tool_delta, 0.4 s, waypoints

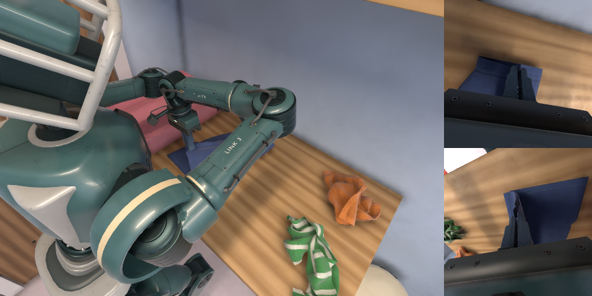R -93 551 534, 15 98 -16, -65 22 73, 3. L 158 633 733, 44 88 18, 65 -17 -74, 4. Base. Camera 1475, 1 72 69, 100 -2 0

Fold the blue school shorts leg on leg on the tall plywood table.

R499537516524500500497 L498486508482498492496 B500500500
